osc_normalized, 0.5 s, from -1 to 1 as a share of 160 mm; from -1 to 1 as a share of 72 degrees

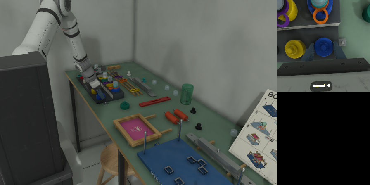R 442 -429 31, -1 -40 -92, -100 3 0, 51. Base. Camera -635 5 631, 75 -49 -45, -53 -85 3

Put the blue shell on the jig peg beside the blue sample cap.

[0.000, -0.001, 0.003, -0.002, 0.001, 0.001, -0.13, 0.000, 0.000, 0.000]
